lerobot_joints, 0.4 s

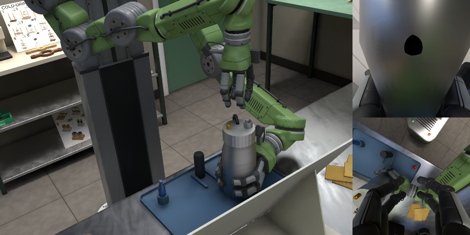R joints -35 31 67 12 124 143 33, 535 112 193, 0 0 -100, -57 82 -1, 25, tips 19 -21 146, 18 20 146, -18 20 146, -18 -20 146. L joints 5 37 -4 41 114 -97 15, 642 1 49, 22 -97 -13, -98 -22 0, 30, tips 18 26 143, 18 -21 143, -18 -21 143, -18 22 143. Torso joints 731. Base. Camera 1205 -391 638, -78 38 -50, 48 87 -9
{"right_j1.pos": -34.5, "right_j2.pos": 31.4, "right_j3.pos": 66.8, "right_j4.pos": 12.3, "right_j5.pos": 123.5, "right_j6.pos": 142.8, "right_j7.pos": 33.2, "right_grip.pos": 20, "right_thumb_x.pos": 18.6, "right_thumb_y.pos": -20.9, "right_thumb_z.pos": 146.2, "right_index_x.pos": 18.4, "right_index_y.pos": 20.1, "right_index_z.pos": 146.0, "right_middle_x.pos": -18.4, "right_middle_y.pos": 20.0, "right_middle_z.pos": 146.2, "right_ring_x.pos": -18.4, "right_ring_y.pos": -20.2, "right_ring_z.pos": 146.3, "left_j1.pos": 5.2, "left_j2.pos": 36.8, "left_j3.pos": -3.7, "left_j4.pos": 41.4, "left_j5.pos": 114.1, "left_j6.pos": -96.9, "left_j7.pos": 14.9, "left_grip.pos": 24, "left_thumb_x.pos": 18.5, "left_thumb_y.pos": 25.7, "left_thumb_z.pos": 143.3, "left_index_x.pos": 18.4, "left_index_y.pos": -20.6, "left_index_z.pos": 143.1, "left_middle_x.pos": -18.4, "left_middle_y.pos": -20.8, "left_middle_z.pos": 143.5, "left_ring_x.pos": -18.4, "left_ring_y.pos": 21.6, "left_ring_z.pos": 143.5, "t1.pos": 730.8, "forward.pos": 0.0, "left.pos": 0.0, "turn_left.pos": 0.0}

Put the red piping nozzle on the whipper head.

{"right_j1.pos": -36.5, "right_j2.pos": 25.3, "right_j3.pos": 66.7, "right_j4.pos": 15.5, "right_j5.pos": 128.3, "right_j6.pos": 136.4, "right_j7.pos": -2.4, "right_grip.pos": 22, "right_thumb_x.pos": 18.6, "right_thumb_y.pos": -22.1, "right_thumb_z.pos": 146.5, "right_index_x.pos": 18.4, "right_index_y.pos": 22.2, "right_index_z.pos": 146.5, "right_middle_x.pos": -18.4, "right_middle_y.pos": 22.3, "right_middle_z.pos": 146.7, "right_ring_x.pos": -18.4, "right_ring_y.pos": -22.2, "right_ring_z.pos": 146.9, "left_j1.pos": 5.2, "left_j2.pos": 35.8, "left_j3.pos": -2.9, "left_j4.pos": 42.8, "left_j5.pos": 113.7, "left_j6.pos": -96.9, "left_j7.pos": 16.2, "left_grip.pos": 12, "left_thumb_x.pos": 18.5, "left_thumb_y.pos": 1.1, "left_thumb_z.pos": 133.6, "left_index_x.pos": 19.4, "left_index_y.pos": -0.7, "left_index_z.pos": 138.2, "left_middle_x.pos": -17.4, "left_middle_y.pos": 8.9, "left_middle_z.pos": 131.4, "left_ring_x.pos": -16.4, "left_ring_y.pos": -8.4, "left_ring_z.pos": 132.5, "t1.pos": 727.2, "forward.pos": -0.1, "left.pos": 0.1, "turn_left.pos": 0.0}
